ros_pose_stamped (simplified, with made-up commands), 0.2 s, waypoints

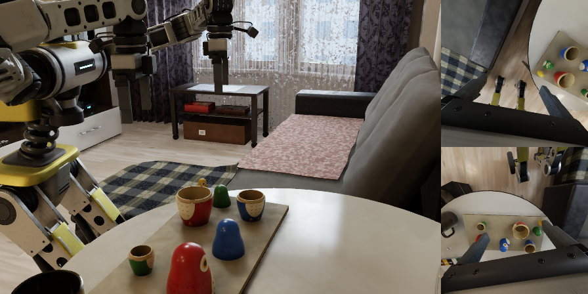R 330 -232 269, 0 0 -100, 0 100 0, 110. L 472 40 278, 0 0 -100, 0 -100 0, 110. Base. Camera 625 -1027 458, -14 94 -31, 99 14 -3
right_pose: {position: {x: 0.3301, y: -0.2322, z: 0.2692}, orientation: {x: 0.000, y: 1.000, z: 0.000, w: 0.000}}
right_gripper: {position: 0.1100}
left_pose: {position: {x: 0.4720, y: 0.0399, z: 0.2777}, orientation: {x: 1.000, y: 0.000, z: 0.000, w: 0.000}}
left_gripper: {position: 0.1100}
base: {forward: 0.0000, left: 0.0000, turn_left: 0.000}

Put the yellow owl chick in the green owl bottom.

left_pose: {position: {x: 0.4720, y: 0.0400, z: 0.2777}, orientation: {x: 1.000, y: 0.000, z: 0.000, w: 0.000}}
base: {forward: 0.0000, left: 0.0000, turn_left: 0.012}
